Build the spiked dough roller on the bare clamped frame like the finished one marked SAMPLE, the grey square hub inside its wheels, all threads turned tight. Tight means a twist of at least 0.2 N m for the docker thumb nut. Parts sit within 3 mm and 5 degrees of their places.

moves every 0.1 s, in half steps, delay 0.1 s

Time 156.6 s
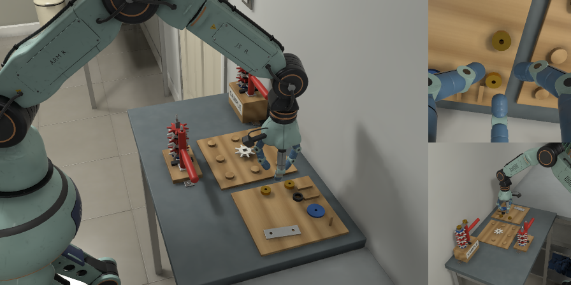C538 R540670444499600501500499600034t500475647i522512647m478512647e466563442

R549526474497486498500
R527514486498492499500
hold
hold
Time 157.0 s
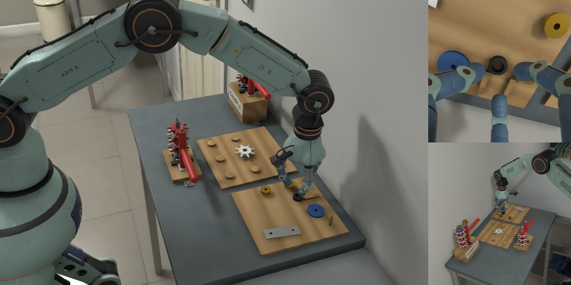C538 R551675438499600500488500599034t500475647i522512647m478512647e474574440

R500500500
R502504501
R500520500
R498534499501500498500
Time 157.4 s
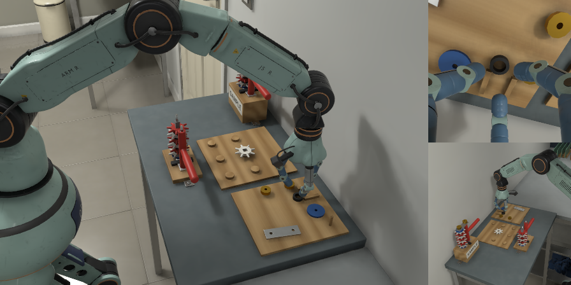C538 R551676438500600500488500599034t500475647i522512647m478512647e474574440

R498540499
R501536498
R500520500
R500506500
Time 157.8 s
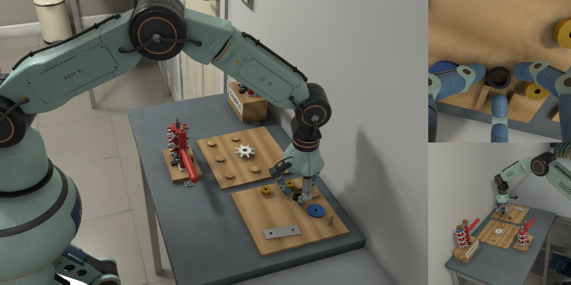C538 R551683437500600500488500599034t500475647i522512647m478512647e476577440

hold
Rt500506500i496498500m505497500
hold
Rt500506500i495498500m505497500
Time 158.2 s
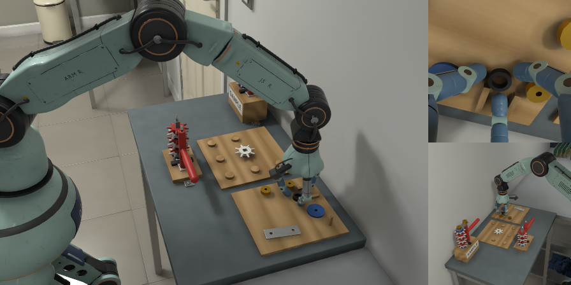C538 R551684437500600500488500599030t500478647i520511647m480511647e476577440

Rt500506500i496498500m505497500
Rt500506500i496498500m505497500
Rt500501499i499499499m502499499
Rt500503498i495497498m505497497
